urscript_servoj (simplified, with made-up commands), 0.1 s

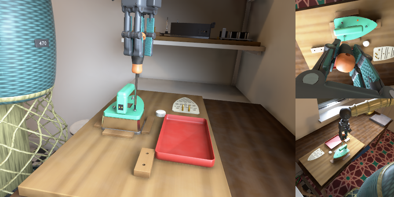R joints 126 40 64 120 -67 -76 -94, 607 -101 239, 0 0 -100, 27 96 0, 31. Torso joints 548. Camera 798 -593 280, -29 90 -31, 94 32 5
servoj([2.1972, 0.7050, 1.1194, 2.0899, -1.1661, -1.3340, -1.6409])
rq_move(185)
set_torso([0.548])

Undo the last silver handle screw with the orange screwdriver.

servoj([2.2242, 0.6948, 1.0951, 2.0818, -1.1424, -1.3236, -1.3737])
rq_move(207)
